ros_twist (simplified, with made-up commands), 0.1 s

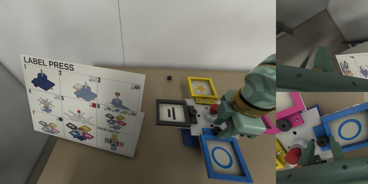R 350 -237 128, 0 0 -100, -99 12 0, 36. L 302 518 188, 30 30 -90, 71 -70 1, 0. Base. Head 4 49. Camera 167 5 492, 65 4 -76, 7 -100 0

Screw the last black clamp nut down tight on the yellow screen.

right_twist: {linear: {x: 0.044, y: 0.014, z: 0.172}, angular: {x: -0.08, y: 0.00, z: 0.31}}
right_gripper: {position: 0.036}
left_twist: {linear: {x: 0.000, y: 0.000, z: 0.000}, angular: {x: 0.00, y: 0.00, z: 0.00}}
left_gripper: {position: 0.000}
cmd_vel: {linear: {x: 0.000, y: 0.000}, angular: {z: 0.00}}
head: {pan: 0.00, tilt: 0.00}
